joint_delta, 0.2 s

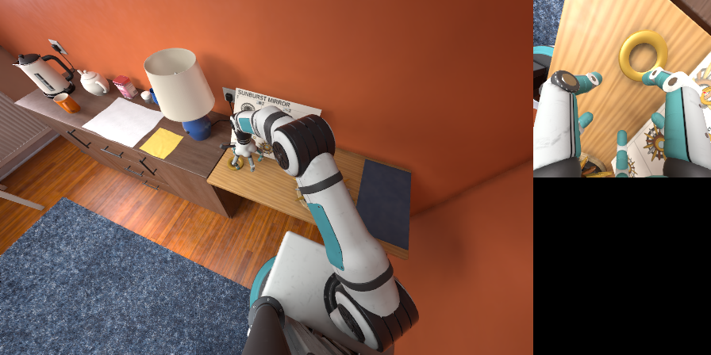R joints -53 54 74 0 52 76, 455 518 72, 0 -1 -100, 92 -39 0, 101, tips 0 -59 147, 56 -18 147, 34 47 147, -34 47 147, -55 -18 147. Torso joints 710. Base. Camera 3 217 829, 46 20 -87, 40 -91 0

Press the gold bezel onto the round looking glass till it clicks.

R475560390503546523501t500500500i500500500m500500500r500501500l500500500 B500500500
